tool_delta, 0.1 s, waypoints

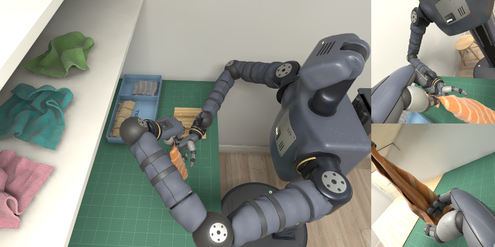R 4 908 525, 13 24 -96, -99 0 -13, 21, tips 15 29 125, 23 65 125, 6 64 125, -10 40 66, -21 39 59. L -33 711 494, 4 98 17, -76 14 -63, 0, tips 11 -39 125, 23 -44 124, 7 -50 126, -10 -43 56, -22 -42 51. Base. Camera 1840, 0 78 63, 100 0 0

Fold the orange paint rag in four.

R500499507501500500501t500500500i500500500m500500500r500500500l500500500 L500500500t506483494i498503498m499507496r500500500l500500500 B500500500
